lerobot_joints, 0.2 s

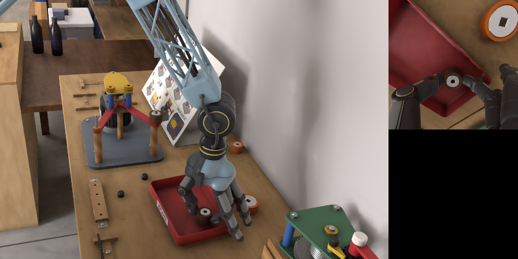R joints 38 42 -14 107 16 33 23, 485 -480 875, -1 0 -100, 9 -100 0, 31, tips 0 -29 175, 30 100 174, 0 25 178, -30 102 174. Torso joints 538. Camera -220 -833 1572, 75 43 -51, 53 -84 7
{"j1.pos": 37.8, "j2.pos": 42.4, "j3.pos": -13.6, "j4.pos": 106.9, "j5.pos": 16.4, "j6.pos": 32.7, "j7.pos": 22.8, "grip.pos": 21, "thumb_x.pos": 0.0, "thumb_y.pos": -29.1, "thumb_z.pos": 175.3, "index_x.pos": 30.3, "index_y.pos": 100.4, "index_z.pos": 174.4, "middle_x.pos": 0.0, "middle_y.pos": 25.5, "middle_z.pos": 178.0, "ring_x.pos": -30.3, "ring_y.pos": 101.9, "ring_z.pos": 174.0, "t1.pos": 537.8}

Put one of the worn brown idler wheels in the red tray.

{"j1.pos": 37.9, "j2.pos": 42.8, "j3.pos": -13.4, "j4.pos": 107.0, "j5.pos": 16.6, "j6.pos": 32.0, "j7.pos": 22.7, "grip.pos": 11, "thumb_x.pos": 0.0, "thumb_y.pos": -10.6, "thumb_z.pos": 168.6, "index_x.pos": 30.3, "index_y.pos": 100.2, "index_z.pos": 174.5, "middle_x.pos": 0.0, "middle_y.pos": -4.6, "middle_z.pos": 165.1, "ring_x.pos": -30.3, "ring_y.pos": 107.8, "ring_z.pos": 169.6, "t1.pos": 537.9}
